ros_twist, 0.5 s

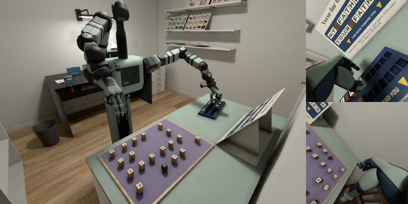R 482 -291 303, 0 0 -100, 100 0 0, 81, tips 13 -10 103, 18 89 104, 3 90 105, -11 90 102. L 518 473 84, 0 0 -100, -99 -16 0, 20, tips 12 -17 104, 13 -62 105, 5 -37 62, -8 -34 55. Base. Camera 924 -498 561, -67 59 -45, 66 75 -1

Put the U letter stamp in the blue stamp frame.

right_twist: {linear: {x: 0.000, y: 0.000, z: 0.000}, angular: {x: 0.00, y: 0.00, z: 0.00}}
right_gripper: {position: 0.081}
right_thumb: {thumb_x: 0.000, thumb_y: 0.000, thumb_z: 0.000}
right_index: {index_x: 0.000, index_y: 0.000, index_z: 0.000}
right_middle: {middle_x: 0.000, middle_y: 0.000, middle_z: 0.000}
right_ring: {ring_x: 0.000, ring_y: 0.000, ring_z: 0.000}
left_twist: {linear: {x: 0.019, y: -0.242, z: 0.003}, angular: {x: 0.01, y: 0.00, z: -0.11}}
left_gripper: {position: 0.020}
left_thumb: {thumb_x: 0.000, thumb_y: 0.000, thumb_z: 0.000}
left_index: {index_x: 0.000, index_y: 0.000, index_z: 0.000}
left_middle: {middle_x: 0.000, middle_y: 0.000, middle_z: 0.000}
left_ring: {ring_x: 0.000, ring_y: 0.000, ring_z: 0.000}
cmd_vel: {linear: {x: 0.000, y: 0.000}, angular: {z: 0.000}}
